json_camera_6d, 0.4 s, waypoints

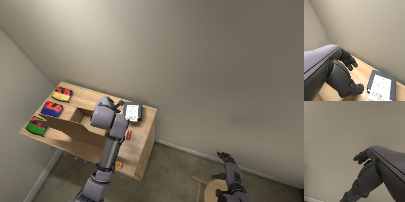R 324 321 730, -18 15 97, 41 -89 22, 96, tips 15 -12 123, 26 105 124, 5 106 125, -16 106 122, -40 102 103. L -189 30 749, 26 24 93, 69 63 -36, 45, tips 15 -16 124, 23 -77 126, 5 -77 125, -13 -77 122, -34 -77 110. Base. Camera 1765, 0 -52 -85
{"right": {"position": [0.324, 0.321, 0.730], "rotation": [-0.896, -0.434, -0.097, 0.407, -0.887, 0.216], "gripper": 0.096, "thumb": [0.015, -0.012, 0.123], "index": [0.026, 0.105, 0.124], "middle": [0.005, 0.106, 0.125], "ring": [-0.016, 0.106, 0.122], "little": [-0.040, 0.102, 0.103]}, "left": {"position": [-0.189, 0.030, 0.749], "rotation": [0.677, -0.736, -0.005, 0.687, 0.634, -0.355], "gripper": 0.045, "thumb": [0.015, -0.016, 0.124], "index": [0.023, -0.077, 0.126], "middle": [0.005, -0.077, 0.125], "ring": [-0.013, -0.077, 0.122], "little": [-0.034, -0.077, 0.110]}, "base": [0.000, 0.000, 0.000]}

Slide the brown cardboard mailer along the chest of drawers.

{"right": {"position": [0.324, 0.321, 0.730], "rotation": [-0.896, -0.434, -0.097, 0.407, -0.887, 0.216], "gripper": 0.096, "thumb": [0.015, -0.012, 0.123], "index": [0.026, 0.105, 0.124], "middle": [0.005, 0.106, 0.125], "ring": [-0.016, 0.106, 0.122], "little": [-0.040, 0.102, 0.103]}, "left": {"position": [-0.226, 0.072, 0.808], "rotation": [0.412, -0.855, 0.314, 0.866, 0.261, -0.426], "gripper": 0.045, "thumb": [0.015, -0.016, 0.124], "index": [0.023, -0.077, 0.126], "middle": [0.005, -0.077, 0.125], "ring": [-0.014, -0.077, 0.122], "little": [-0.035, -0.077, 0.110]}, "base": [0.000, 0.000, 0.000]}
